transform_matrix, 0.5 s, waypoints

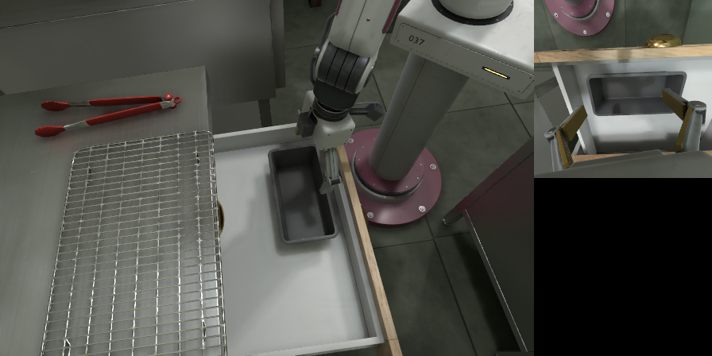R 481 -94 141, 10 -9 -99, 58 82 -2, 144. Camera 812 93 795, -32 -33 -89, -61 79 -7
matrix: -0.811 0.576 0.100 0.481 0.569 0.817 -0.090 -0.094 -0.134 -0.016 -0.991 0.141; gripper: 0.144

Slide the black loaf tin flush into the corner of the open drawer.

matrix: -0.700 0.703 0.125 0.511 0.692 0.711 -0.125 -0.061 -0.176 -0.001 -0.984 0.106
